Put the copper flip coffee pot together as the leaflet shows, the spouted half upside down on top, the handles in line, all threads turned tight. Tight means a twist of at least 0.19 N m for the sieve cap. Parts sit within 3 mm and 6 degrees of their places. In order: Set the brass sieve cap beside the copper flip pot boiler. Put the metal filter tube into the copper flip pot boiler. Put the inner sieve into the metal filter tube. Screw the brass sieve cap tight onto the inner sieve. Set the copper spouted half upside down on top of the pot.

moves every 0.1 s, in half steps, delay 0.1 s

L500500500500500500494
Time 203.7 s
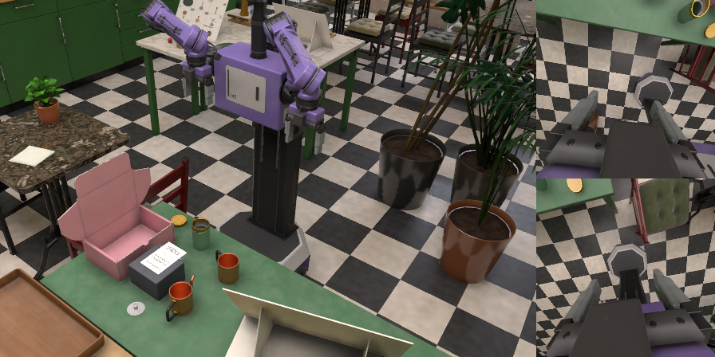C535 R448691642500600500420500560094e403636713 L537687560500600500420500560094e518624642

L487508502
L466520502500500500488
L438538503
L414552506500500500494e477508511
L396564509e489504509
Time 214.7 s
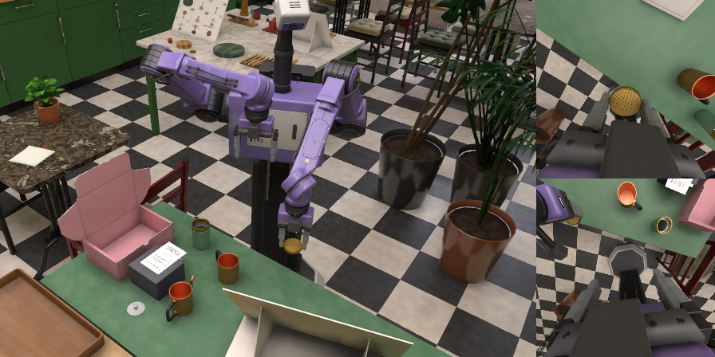C535 R498691547500600500402500519094e428636590 L526739504500600500402500519056e560633568

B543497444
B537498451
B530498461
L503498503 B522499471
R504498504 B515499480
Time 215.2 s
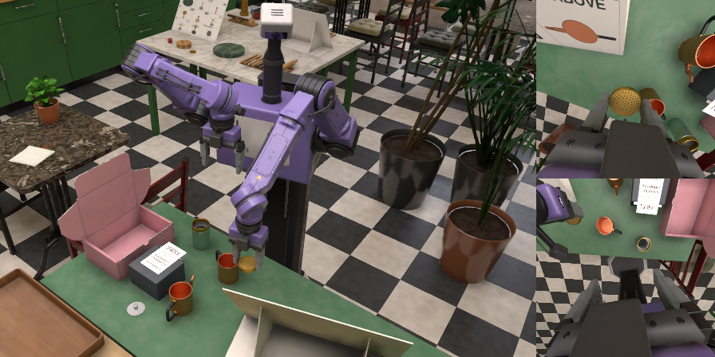C535 R477691534500600500407500537094e415636590 L496739486500600500407500537056e539633541

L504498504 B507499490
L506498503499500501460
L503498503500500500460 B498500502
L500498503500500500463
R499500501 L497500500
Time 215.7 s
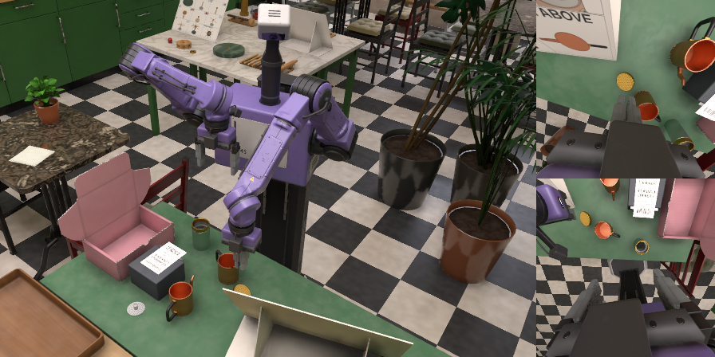C535 R475691533500600500408500538094e413636589 L494738485500600500408500538000e536633537

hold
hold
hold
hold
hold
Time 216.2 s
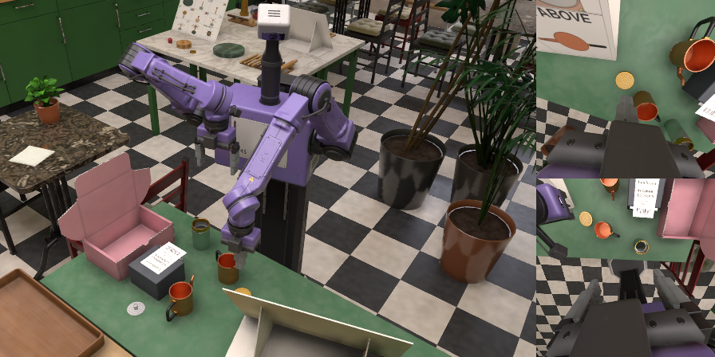C535 R475691533500600500408500538094e413636589 L493739485500600500408500539000e536633537

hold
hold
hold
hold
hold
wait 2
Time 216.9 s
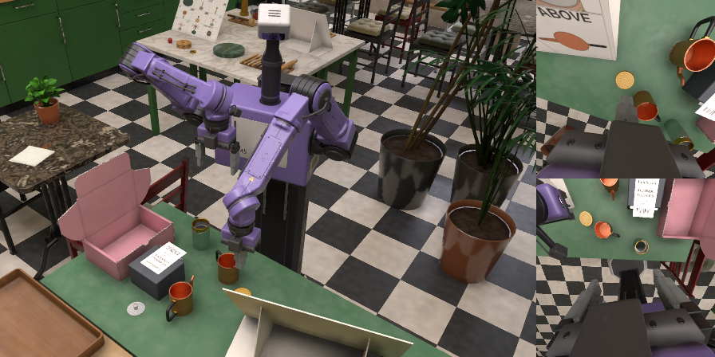C535 R475691533500600500408500538094e413636590 L494739485500600500408500539000e536633537

R490524505500500500495 L501520501500482500525
R481554510500500500489 L504540501500460500540e483514492
R467592516 L506560503500438500540e479524484
R456616519500500500495 L504566501500428500540e480526480
R449632524 L503562500500436500536e485526478
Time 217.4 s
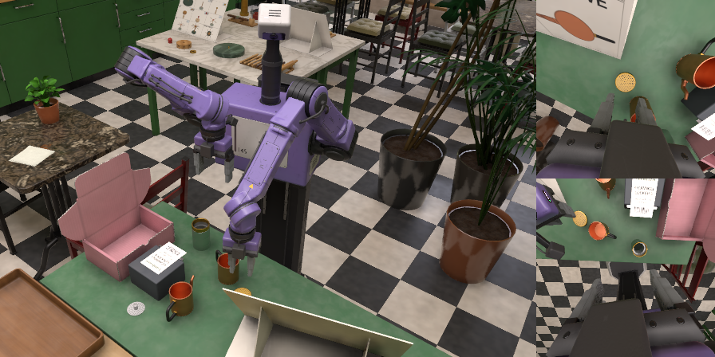C535 R471702535500600500408500538078e409639590 L494746485500600500401500514054e533635536

R449638527 L501552501500454500500e490522478
R453634525 L500532503499476501500e498514485
R462626522
R474600514 L500502500
R486572509 L501498499500500500500
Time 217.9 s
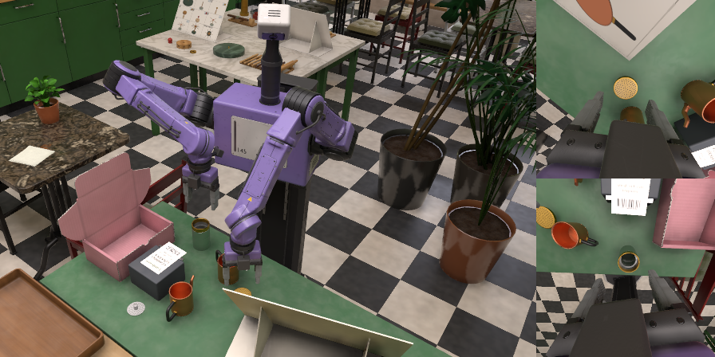C535 R461731540500600500408500538078e399650590 L494754485500600500401500487076e531640532

R495540503
hold
L500500500
hold
hold
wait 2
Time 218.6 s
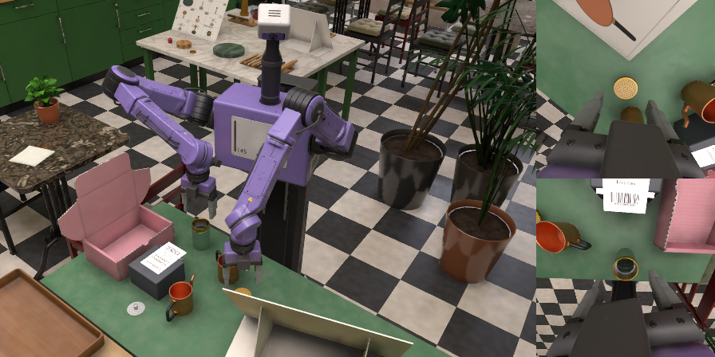C535 R459738540500600500408500538078e397654588 L494754485500600500401500487076e532640532

R501520499 L500520500
R501542499 L499540501
R500558500 L499558501
R499560499 L499560499
R500558500 L500556500
R500550500 L501548501
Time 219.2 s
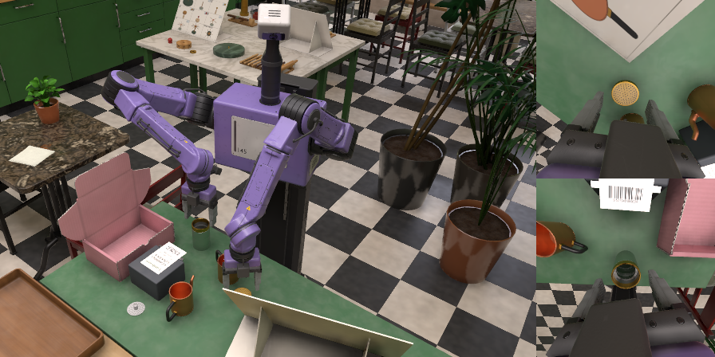C535 R459748540500600500408500538078e398658584 L494764485500600500401500487076e528646528

R501532501 L501532501
hold
R500502500
hold
hold
R500500500500500500466 L500500500500500500468
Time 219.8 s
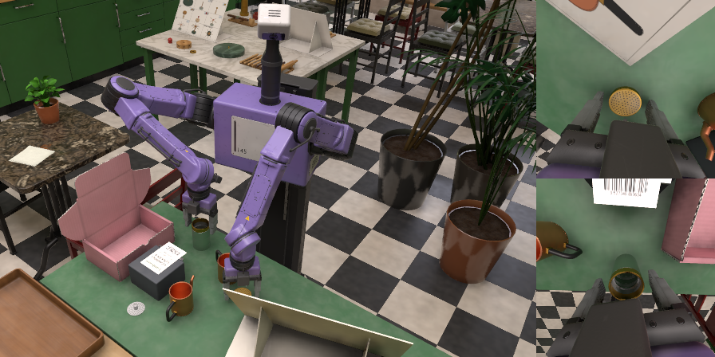C535 R459753540500600500408500538078e398660582 L494769485500600500401500487076e527649526

L500500500
hold
hold
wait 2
R500474500 L503474500
R504446496 L510450495
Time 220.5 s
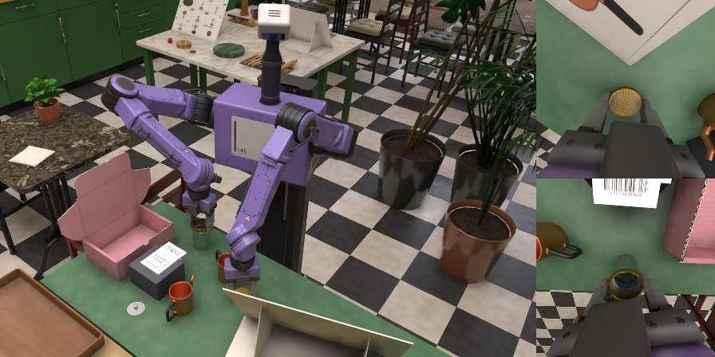C535 R459754540500600500408500538055e398660582 L494769485500600500401500487055e527649526

R515412481 L539432484
R529394462 L571432472
R550398432 L604440459
R567414407 L622450451
R579436388 L623460449
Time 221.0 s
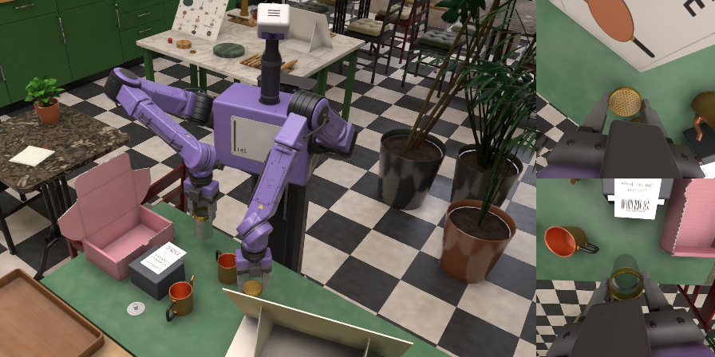C535 R463736534500600500408500538055e401653583 L504757481499600500401499487055e536640528

R583450383 L612466453
R578466392 L587472465500500497500
R566480409 L562478475
R545504435 L535488488
R525522460
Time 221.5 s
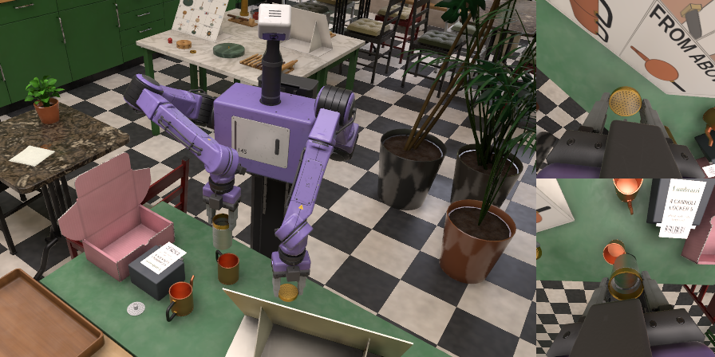C535 R482725509500600501408499538055e423652564 L528749471500600500401500487055e552635526

R508526483
hold
R499504499
L500498500
hold
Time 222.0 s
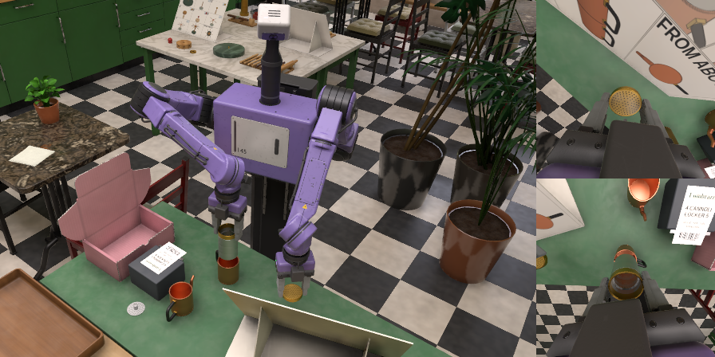C535 R483728505500600500408500538055e425654562 L529749471500600500401500487055e552635526

hold
hold
hold
R501512501
R501526501
R500536500
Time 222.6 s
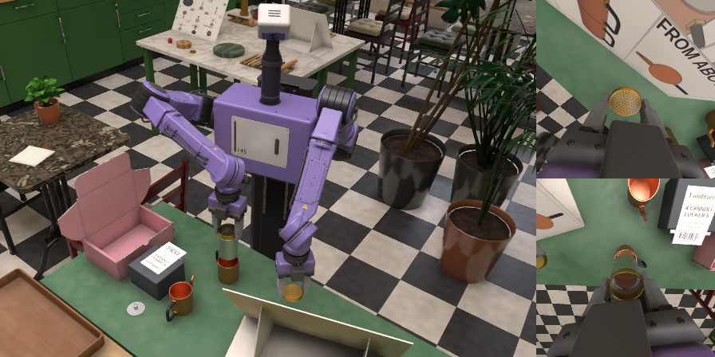C535 R484730505500600500408500538055e425655562 L529749471500600500401500487055e552635526

R500536500
R500534500
R499534501
R500532500
R500532500
